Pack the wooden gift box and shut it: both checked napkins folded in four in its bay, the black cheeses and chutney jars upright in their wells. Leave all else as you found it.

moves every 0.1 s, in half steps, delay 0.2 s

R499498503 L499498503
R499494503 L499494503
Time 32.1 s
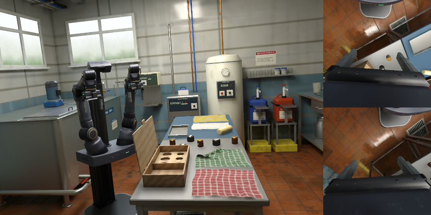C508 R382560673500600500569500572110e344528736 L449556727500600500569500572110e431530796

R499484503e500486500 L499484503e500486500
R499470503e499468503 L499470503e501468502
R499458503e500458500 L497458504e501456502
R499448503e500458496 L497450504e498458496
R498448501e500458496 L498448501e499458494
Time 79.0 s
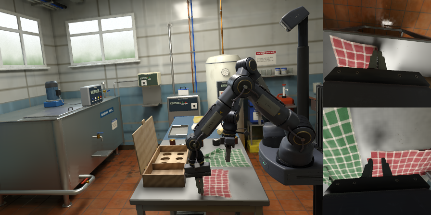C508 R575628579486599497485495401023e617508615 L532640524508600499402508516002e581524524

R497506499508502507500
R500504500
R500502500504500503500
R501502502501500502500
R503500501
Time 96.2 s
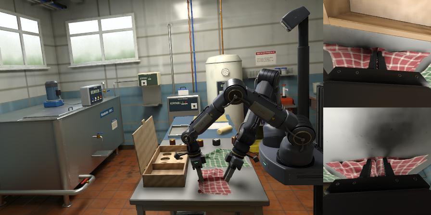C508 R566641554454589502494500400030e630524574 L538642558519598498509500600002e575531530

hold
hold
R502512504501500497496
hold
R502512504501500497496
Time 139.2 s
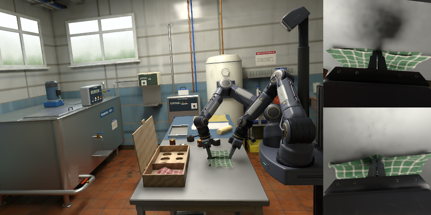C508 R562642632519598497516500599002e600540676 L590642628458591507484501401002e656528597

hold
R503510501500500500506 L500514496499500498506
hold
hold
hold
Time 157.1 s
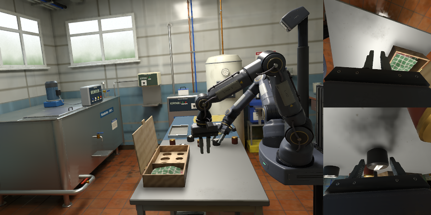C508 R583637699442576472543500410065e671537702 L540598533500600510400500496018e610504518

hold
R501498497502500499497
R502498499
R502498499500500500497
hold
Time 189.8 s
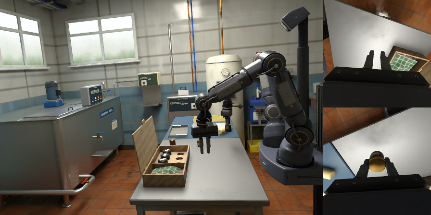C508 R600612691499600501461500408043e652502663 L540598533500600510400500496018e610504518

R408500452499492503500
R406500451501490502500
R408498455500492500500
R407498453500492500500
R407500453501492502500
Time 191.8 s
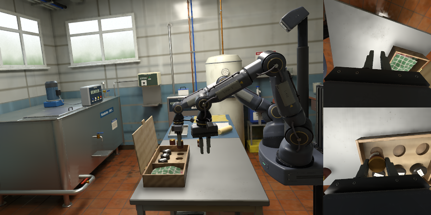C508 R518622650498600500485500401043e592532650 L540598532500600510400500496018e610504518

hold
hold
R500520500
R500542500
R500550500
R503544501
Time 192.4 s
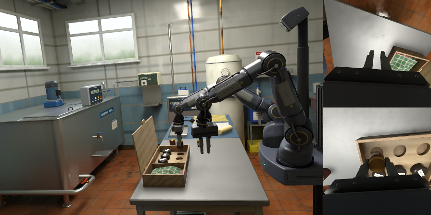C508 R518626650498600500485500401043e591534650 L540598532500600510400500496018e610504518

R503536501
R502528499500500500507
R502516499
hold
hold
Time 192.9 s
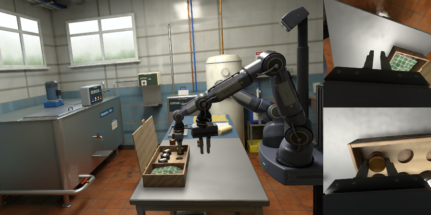C508 R518635650498600500485500401043e588538650 L540598532500600510400500496018e610504518

hold
hold
hold
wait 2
R502468499
R503436501
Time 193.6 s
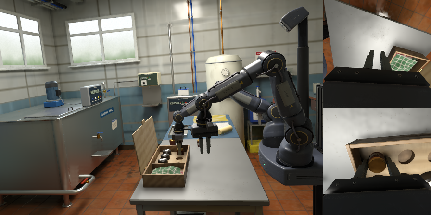C508 R518635650498600500485500401050e588539650 L540598532500600510400500496018e610504518

R503420501
R507424505
R522444525500502500500
R540466547501502502503
R554488567502504504500
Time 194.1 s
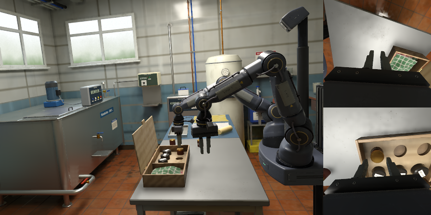C508 R519619651498600500485500401050e594530651 L540598532500600510400500496018e610504518

R564500577502504504504
R566508577499504503500
R565510579500506504506
R564510577
R564510577502504504500
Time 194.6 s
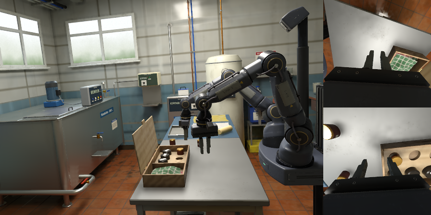C508 R533618669495600501481500402056e606521661 L540598533500600510400500496018e610504518

R565510579502506504500
R567510578502506504503
R567508578499504503500
R559508571499504503500
R539506545
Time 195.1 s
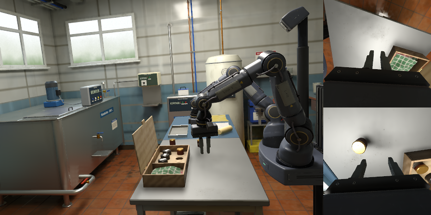C508 R550621690491600502476500403059e618518670 L540598533500600510400500496018e610504518

hold
R501498497
hold
R502502499
R502520499
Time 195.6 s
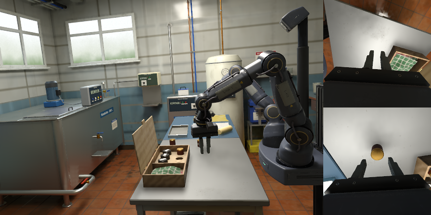C508 R556622698491600502475500403059e620517672 L540598533500600510400500496018e610504518

R501540497
R501550497
R501548497501500502497
R502540499
R502530499
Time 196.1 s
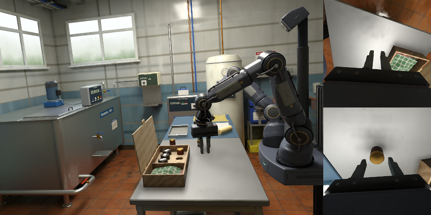C508 R556631698491600502475500403059e616522674 L540598533500600510400500496018e610504518

R502516499500500500497
hold
hold
R502498499500500500497
hold
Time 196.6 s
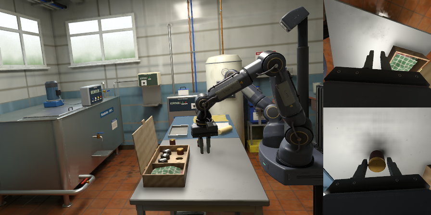C508 R556637698490600502475500403053e614524675 L540598533500600510400500496018e610504518

R502498499500500500497
hold
R502498499501500502497
hold
R502498499500500500497
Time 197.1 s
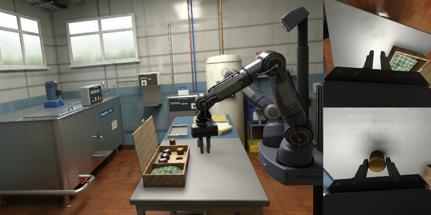C508 R556637698490600502475500403044e614524675 L540598533500600510400500496018e610504518

hold
hold
hold
R502454499
R499408498
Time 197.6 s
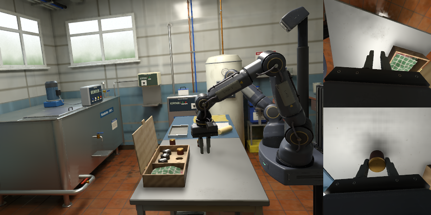C508 R556637698490599502475500403043e614524675 L540598533500600510400500496018e610504518

R495388491
R491400478
R473430451500498500500
R455466424500496500500
R446488411500496500500
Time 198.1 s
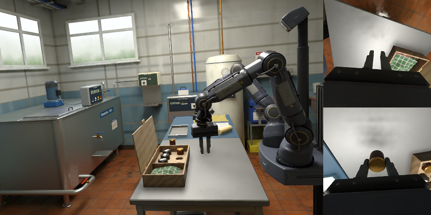C508 R553614693490599502475500403043e622514669 L540598533500600510400500496018e610504518

R446496406500496500500
R448498405500496500500
R445500405500496500500
R447500408500496500500
R446500406500496500500
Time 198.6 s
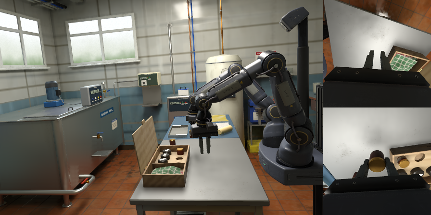C508 R538613669490600502479500402043e612516660 L540598533500600510400500496018e610504518

R446498406500496500500
R446498411501496502500
R444500407499496503500
R448502410498496501500
R456506422500496500500
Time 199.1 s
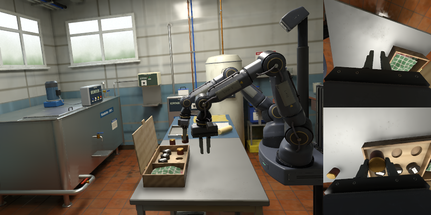C508 R523613644490599502482500402043e600522648 L540598532500600510400500496018e610504518

R463516436500496500500
R478534462
R490548480
R498532496
R503512501
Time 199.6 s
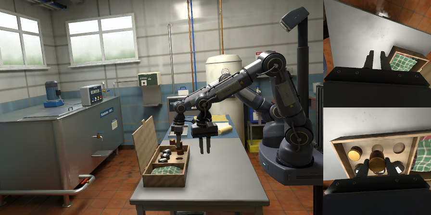C508 R515620629491600502485500401043e592530639 L540598532500600510400500496018e610504518

hold
hold
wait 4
R502496504
hold
R503498501
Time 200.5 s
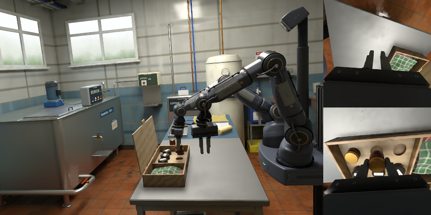C508 R515622629490600501485500401043e591530639 L540598532500600510400500496018e610504518

hold
R502510499
R500532500e487518505
R500546500e485524505
R502546499
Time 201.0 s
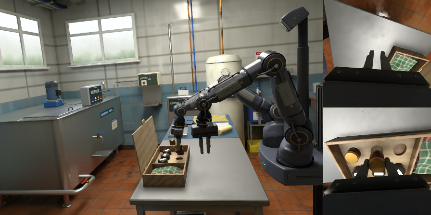C508 R515623629490600501485500401043e590532640 L540598532500600510400500496018e610504518

R504538498
R503532501
R503524501500500500507
R503510501
R503502501
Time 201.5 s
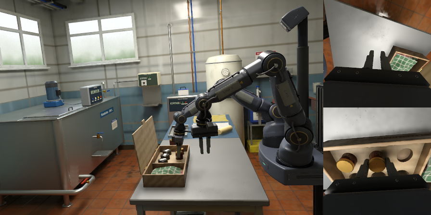C508 R515635629491600501485500401043e587537640 L540598532500600510400500496018e610504518

hold
hold
L503498501
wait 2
R502466499
R503434501
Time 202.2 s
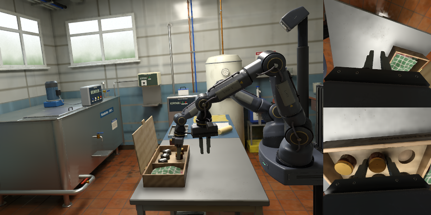C508 R514635629490600501485500401050e587537640 L540598532500600510400500496018e610504518

R503416501
R502424508501500502500
R498444532501502506500
R496464558503502510500
R495488583502502513500
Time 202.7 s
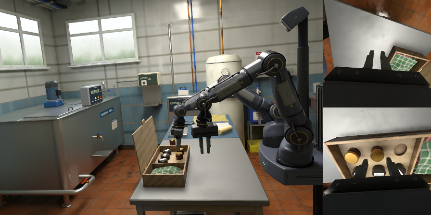C508 R514619630489599502485500401050e593529641 L540598532500600510400500496018e610504518

R493500600504504516503
R493506605505504518500
R493506606505504518504
R493508606504504516500
R494508604504504516505
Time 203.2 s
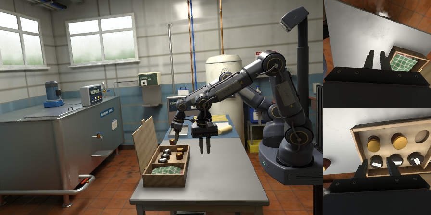C508 R512617654476597505482501402050e598526653 L540598533500600510400500496018e610504518

R493506602503504519500
R493504602503502519500
R493504606505502518500
R492506603505504518500
R492506603505504518503
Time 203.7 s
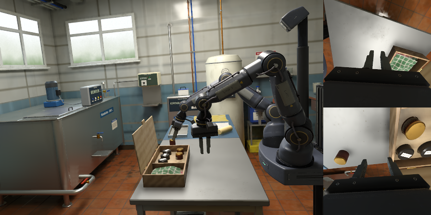C508 R510619683461592509479500402055e601529666 L540598533500600510400500496018e610504518

R493504605505504518500
R494504604505504518500
R493506593504504516500
R498502562503502510500
hold
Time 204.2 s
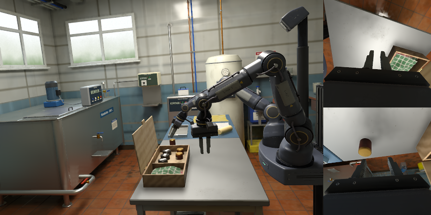C508 R507621710448584514475500403058e604538679 L540598533500600510400500496018e610504518

R502496499
hold
hold
hold
R503498496
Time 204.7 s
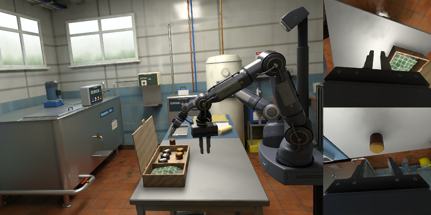C508 R507622716446583514475500403058e605539681 L540598533500600510400500496018e610504518

R502498495
hold
hold
hold
R501520497
R501542497
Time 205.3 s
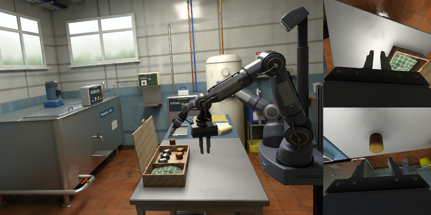C508 R507622715446583514475500403058e605539681 L540598533500600510400500496018e610504518

R502552499
R502548499500500500497
R502542499
R501532497
R501516497
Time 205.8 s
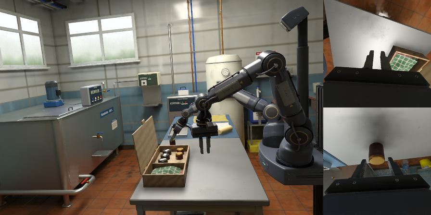C508 R506634715446583514475500403058e602546682 L540598533500600510400500496018e610504518

R502504499
hold
R502496499501500502497
hold
R502498499500500500497
